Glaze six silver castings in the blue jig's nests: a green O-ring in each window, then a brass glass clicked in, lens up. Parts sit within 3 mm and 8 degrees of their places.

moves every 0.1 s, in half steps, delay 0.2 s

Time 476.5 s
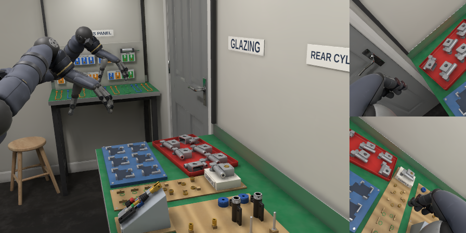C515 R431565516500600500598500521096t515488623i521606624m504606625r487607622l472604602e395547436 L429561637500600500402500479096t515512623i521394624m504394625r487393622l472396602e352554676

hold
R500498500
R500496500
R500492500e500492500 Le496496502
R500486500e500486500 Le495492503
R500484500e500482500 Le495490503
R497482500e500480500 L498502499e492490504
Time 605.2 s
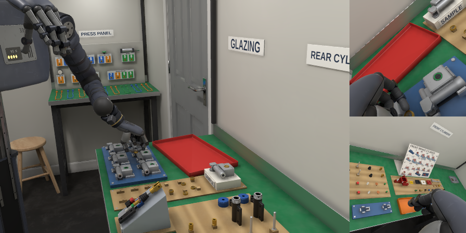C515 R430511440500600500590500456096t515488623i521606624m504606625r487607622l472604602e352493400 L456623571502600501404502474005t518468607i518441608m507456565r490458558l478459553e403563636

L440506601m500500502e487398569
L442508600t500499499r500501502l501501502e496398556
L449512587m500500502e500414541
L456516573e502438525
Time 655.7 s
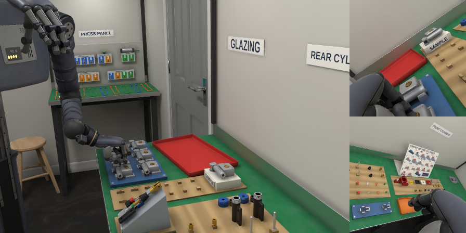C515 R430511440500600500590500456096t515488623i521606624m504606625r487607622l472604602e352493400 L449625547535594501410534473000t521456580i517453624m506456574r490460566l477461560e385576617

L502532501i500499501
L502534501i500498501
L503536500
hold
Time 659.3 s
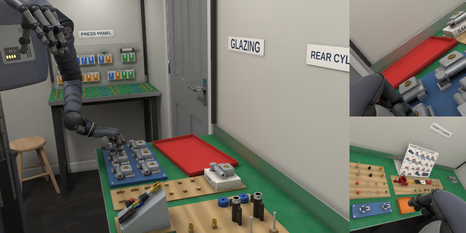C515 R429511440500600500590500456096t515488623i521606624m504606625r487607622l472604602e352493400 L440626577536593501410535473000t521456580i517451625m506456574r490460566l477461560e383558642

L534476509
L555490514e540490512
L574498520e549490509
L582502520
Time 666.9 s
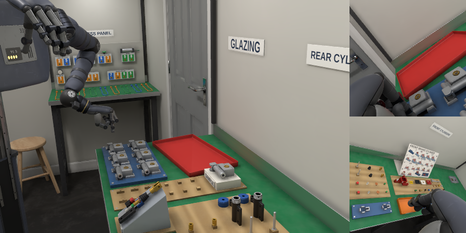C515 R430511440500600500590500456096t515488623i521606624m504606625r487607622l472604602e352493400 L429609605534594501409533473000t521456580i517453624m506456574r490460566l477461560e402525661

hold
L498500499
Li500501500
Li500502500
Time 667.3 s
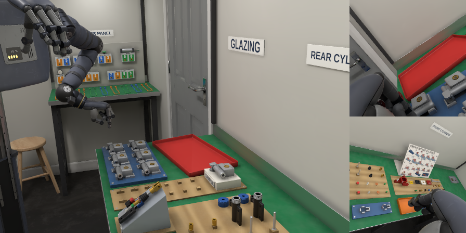C515 R430511440500600500590500456096t515488623i521606624m504606625r487607622l472604602e352493400 L426605603534594501410533473000t521456580i517453624m506456574r490460566l477461560e404525661

Li500501500
Lt500499502i500497501m500500501
Lt499501517i499482504m500499511r500501505l500501501
Lt496519538i500462504m499490532r499499525l501503514
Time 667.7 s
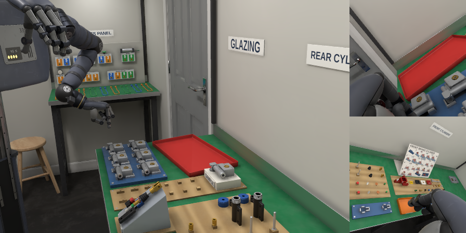C515 R430511440500600500590500456096t515488623i521606624m504606625r487607622l472604602e352493400 L426605603534594501410533473000t521456580i517453624m506456574r490460566l477461560e404525661

Lt495542540i501454501m498461546r498473550l499490539
Lt495552524i504459497m498441537r498445550l495456546
Li504473495m499456518r498437528l494434526
Lt499519499m500476502r500463506l496450505
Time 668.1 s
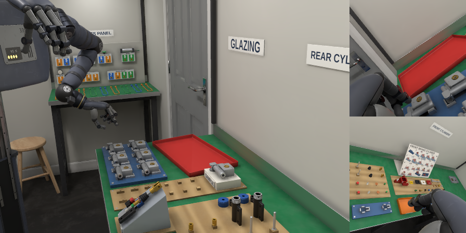C515 R430511440500600500590500456096t515488623i521606624m504606625r487607622l472604602e352493400 L426605603534594501410533473044t517483622i517413629m504434617r489449607l477460589e404525661

Lt500507499i501494498m500489499r500482497l499474493
Lr500493498l500491496
Lm500496500
hold
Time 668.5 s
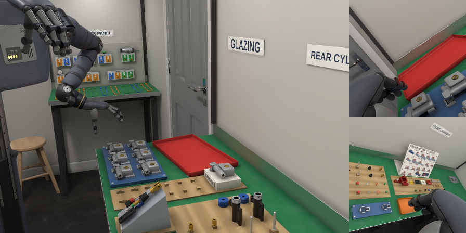C515 R430511440500600500590500456096t515488623i521606624m504606625r487607622l472604602e352493400 L426605603534594501410533473096t515512623i521395624m504396625r488397622l472399604e404525661

Ll500499500
hold
hold
hold
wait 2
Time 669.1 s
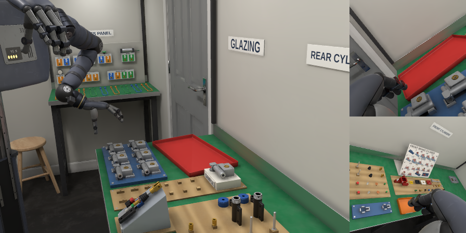C515 R430511440500600500590500456096t515488623i521606624m504606625r487607622l472604602e352493400 L426605603534594501410533473096t515512623i521394624m504394625r488394621l472396603e404525661

hold
hold
hold
hold
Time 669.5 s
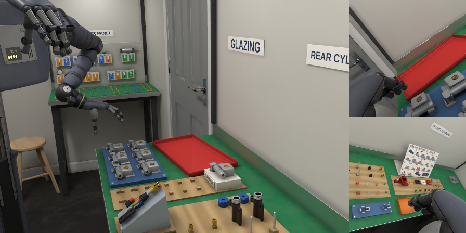C515 R430511440500600500590500456096t515488623i521606624m504606625r487607622l472604602e352493400 L426605603534594501410533473096t515512623i521394624m504394625r488394621l472397603e404525661

hold
hold
hold
hold
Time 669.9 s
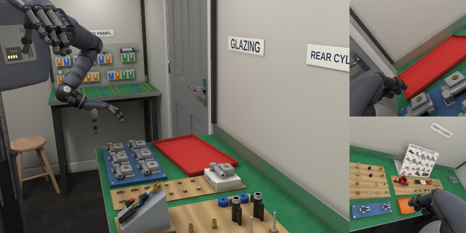C515 R430511440500600500590500456096t515488623i521606624m504606625r487607622l472604602e352493400 L426605603534594501410533473096t515512623i521394624m504394625r488394621l472397603e404525661

done
